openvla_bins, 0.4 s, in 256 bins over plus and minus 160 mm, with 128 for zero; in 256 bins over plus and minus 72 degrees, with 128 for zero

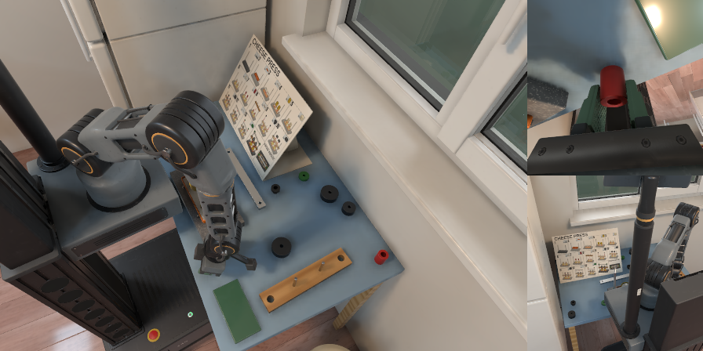R -156 245 963, -37 54 75, -2 81 -59, 29. Base. Camera 965, 3 -59 -81

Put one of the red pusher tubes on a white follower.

129 97 88 128 126 126 0 128 128 128
